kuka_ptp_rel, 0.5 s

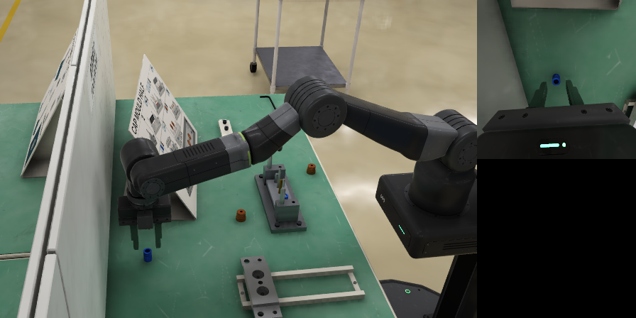R joints -12 75 23 0 81 102, 811 89 54, 0 0 -100, -100 1 0, 38. Torso joints 444. Base. Camera 797 1026 917, -16 -81 -56, -99 17 4

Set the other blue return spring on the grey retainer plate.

PTP_REL {A1 0.03, A2 1.08, A3 0.22, A4 0.00, A5 -1.29, A6 -0.03}
